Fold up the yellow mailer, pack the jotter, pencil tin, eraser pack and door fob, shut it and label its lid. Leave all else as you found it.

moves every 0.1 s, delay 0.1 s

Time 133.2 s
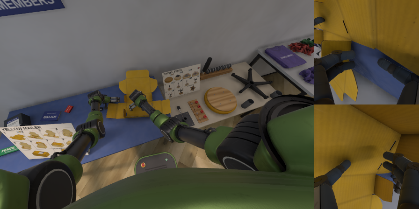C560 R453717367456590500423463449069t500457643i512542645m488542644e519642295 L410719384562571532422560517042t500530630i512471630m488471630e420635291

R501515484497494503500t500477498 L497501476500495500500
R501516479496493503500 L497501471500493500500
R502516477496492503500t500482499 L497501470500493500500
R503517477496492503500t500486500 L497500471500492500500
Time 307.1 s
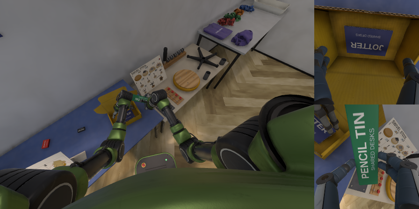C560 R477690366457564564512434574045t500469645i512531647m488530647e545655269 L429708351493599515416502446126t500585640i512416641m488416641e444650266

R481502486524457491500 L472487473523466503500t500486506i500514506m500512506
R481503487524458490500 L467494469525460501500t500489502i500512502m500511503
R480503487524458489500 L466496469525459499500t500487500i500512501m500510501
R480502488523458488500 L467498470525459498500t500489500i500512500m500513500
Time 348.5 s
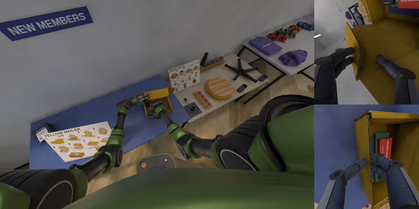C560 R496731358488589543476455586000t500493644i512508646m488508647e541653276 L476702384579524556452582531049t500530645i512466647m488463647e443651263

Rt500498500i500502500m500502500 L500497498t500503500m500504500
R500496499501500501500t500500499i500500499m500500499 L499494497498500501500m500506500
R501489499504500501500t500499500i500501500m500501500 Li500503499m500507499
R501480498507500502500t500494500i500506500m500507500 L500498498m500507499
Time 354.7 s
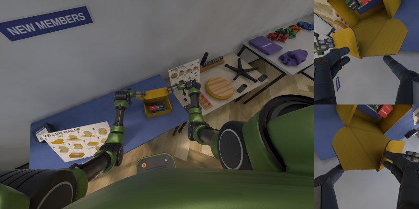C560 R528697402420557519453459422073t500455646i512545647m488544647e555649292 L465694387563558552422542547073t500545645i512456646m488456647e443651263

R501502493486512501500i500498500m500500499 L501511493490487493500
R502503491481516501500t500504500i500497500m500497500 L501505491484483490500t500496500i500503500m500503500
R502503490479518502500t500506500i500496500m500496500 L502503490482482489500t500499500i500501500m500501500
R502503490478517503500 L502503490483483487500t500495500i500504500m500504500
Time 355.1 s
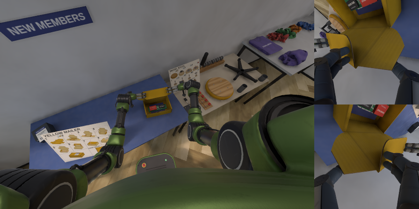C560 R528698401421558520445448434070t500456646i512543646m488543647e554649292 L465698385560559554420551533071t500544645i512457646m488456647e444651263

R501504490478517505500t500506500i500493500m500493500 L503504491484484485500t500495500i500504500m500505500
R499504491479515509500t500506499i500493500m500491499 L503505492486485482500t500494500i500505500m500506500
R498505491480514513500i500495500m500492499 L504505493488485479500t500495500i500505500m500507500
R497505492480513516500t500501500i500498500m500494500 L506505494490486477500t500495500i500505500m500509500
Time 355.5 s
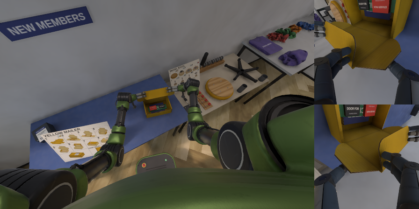C560 R529699397421558521439429466059t500464645i512538646m488543647e555648294 L467699382560558555430571502063t500538645i512461646m488457647e444651265

R496504492481513518500t500496501i500501500m500496500 L507504495492487475500t500498500i500503500m500507500
R495503493483512520500t500494501i500503500m500497500 L507503496494488474500t500501500i500499500m500502500
R493503493485511522500i500502500m500496500 L508503496497489474500m500501500
R493501493488509524500t500496500m500495500 L509502496500492473500t500503500i500497500m500499500
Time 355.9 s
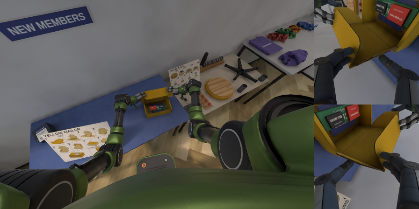C560 R527700395413543523454412492062t500462645i512538646m488543647e557647296 L469700381566544561455588485059t500536645i512463646m488456647e442651263

R493500493490506524500m500493500 L509501496503495474500m500501500
R495499495494503518500t500498500m500492500 L506499498503497481500t500501500m500501500
Rt500504500i500498500m500497500 L503499499
Rt500508500i500495500m500496500
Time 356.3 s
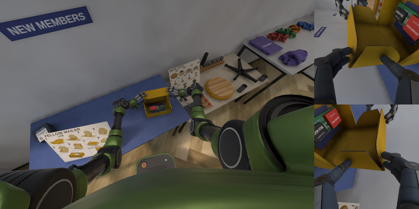C560 R525700393406523525477403504066t500458645i512539646m488543647e559646298 L472700380571524566482597485064t500539645i512461646m488456647e441652261

R499499498
Rt500506499 Lt500499500m500502500
Rt500505499i500495499m500494499
Rt500505499i500494499 Lt500498500
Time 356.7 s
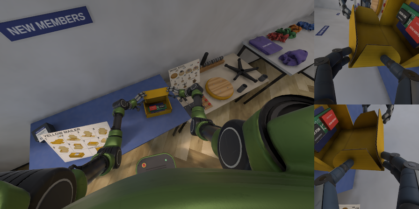C560 R525700393406522525478403505059t500464645i512537647m488542647e559646298 L472700380572523566483597485064t500539645i512461646m488456647e441652261

R500502495503497501500 L500501496504503501500
R502505490509493502500t500503500i500496500 L501504490510507502500
R503508486514489503500t500501500i500497500m500497500 L502507486514511504500
R503509484517487503500t500499500i500498500 L502508484516513505500t500500501i500501501
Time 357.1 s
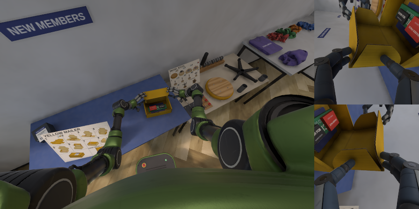C560 R525700392405520523479402500055t500467645i512536646m488541646e559646298 L472701379574521564481598490063t500538645i512461646m488456647e441652260

R503509485517485502500 L502508485516514506500t500501500i500501500m500505499
R502509486516484500500t500497501i500499500m500496500 L502508486514515507500m500505500
R502509488516484499500t500496501i500501500 L502509488513516507500i500501500m500505500
R502509489515484498500t500496501i500502500 L502509489512516508500t500495500i500503500m500502500
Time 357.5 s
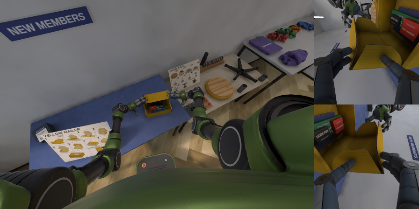C560 R527704386401514507484405474057t500465645i512536646m488541646e561645301 L473704373584515553473595515062t500539645i512462646m488459647e440652259

R502507492512488498500t500496500 L501507492510512506500t500491499i500506499m500505499
R501503495507493499500m500496500 L501504495506507504500t500488498i500508499m500507499
R500501497t500497500m500495500 Lt500493499i500505500m500505500
Lt500495500i500505500m500506500
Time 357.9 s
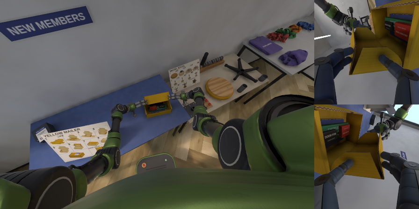C560 R528706383401516496487409460061t500461645i512538646m488539647e562643303 L474706370589516543470591529051t500531644i512466646m488461646e440652260

Lt500498501
Rm500497500 Lt500500501i500502500m500503500
hold
Rt500500501
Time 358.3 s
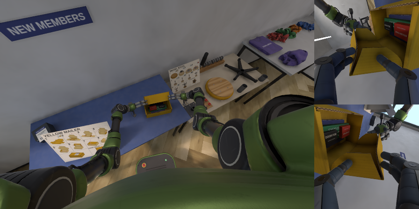C560 R528706383401516496487409460061t500460645i512538646m488537647e562643303 L474706370589516542470591530048t500530645i512468646m488463646e440652260

R499495501497502500500 L500496501497498498500t500501500
R498489504491506499500t500501500 L499489505492494496500i500501500m500502500
R496485506486509499500 L499485508487492495500i500500501m500501500
R496484506484509498500t500501500 L499484508484492495500t500501500
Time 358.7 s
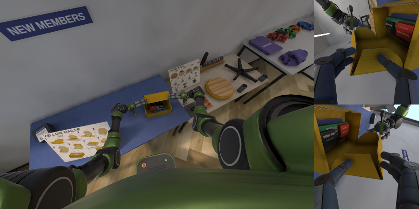C560 R527704384401516499485407466061t500460646i512538646m488537647e562643302 L473704371588516545471593523049t500531645i512468646m488463646e440652260

R496485506483508498500t500502500m500499500 L499485507483492495500
R497485506482507497500m500501500 L499486506483493494500i500501499
R497486506482507497500 L499486507483493494500t500501500i500500499
R497486506482507497500t500502500 L499486507483494494500t500503500i500498499
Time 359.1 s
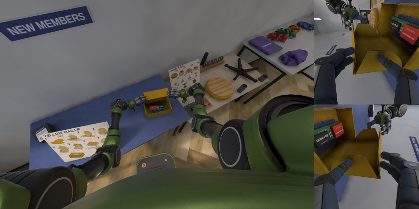C560 R526699388402521506479403492060t500461646i512538646m488536647e560644302 L473699375584521550477597497051t500533645i512467647m488464646e440651263

R497489504486505498500t500502499 L500489505487495496500t500505500i500497500m500499500
R498493502 L500493502i500497500
Rt500502499 Lt500503500i500498500
Rt500502500 Lt500502501i500498500
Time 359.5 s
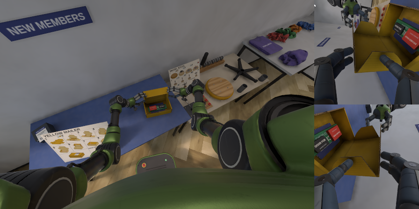C560 R526696389403524507477403505059t500462645i512538646m488537647e560643303 L473696376582524551481597485058t500538645i512463646m488463646e440650265

R500498498500500500500 Lt500502501i500499500
Ri500499500
R499499499
Li500501500
R499498500497501499500 L500499501496499499500
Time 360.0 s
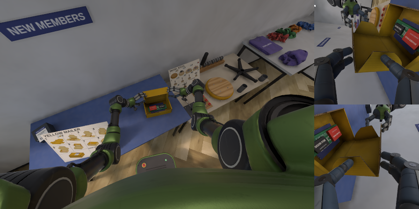C560 R526696389403524507477403505058t500463645i512538646m488537647e560643303 L473696376582524551481597485060t500539646i512462646m488463646e440650265

R498496502492502498500t500500501 L499497502491497497500i500500501
R498495504487504497500 L499495504487495496500i500500501
R497494505485504497500t500500501i500500501m500501500 L499494504486495495500t500499500i500501500
R497494504484505497500i500501500 L499494504485495495500i500500499
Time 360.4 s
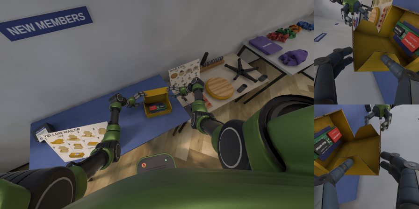C560 R525695390404528508474405519059t500461646i512538647m488537647e560641306 L472695377581528552486595471061t500540646i512462647m488463646e439649268

R497494504485505497500t500500499 L499494504485495496500t500500499i500499499m500498500
R498495504485505496500t500499500i500501500m500502500 L499494504485494497500i500498500
R498497504486506495500t500499499m500501500 L499497504485493498500
R498498504487507494500t500497500i500503500m500503500 L499498505486493499500t500502500i500497500m500497500
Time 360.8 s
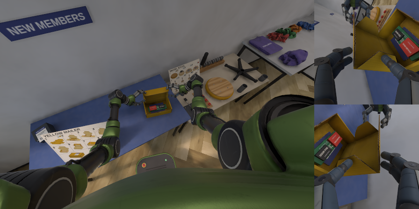C560 R525693392406534508472412538062t500460646i512539647m488538647e559638311 L472693379578534552493588453063t500541645i512461647m488461646e439647273

R497499504487508493500t500498500i500501500m500501500 L499499505486493500500t500501500i500499500m500499500
R496501506488507493500t500494500i500505500m500505500 L498501506487493500500t500505500i500496500m500495500
R496504508490505494500t500494500i500504500 L498505508488494500500m500496500
R497507507493504496500 L498508507492496500500t500504500
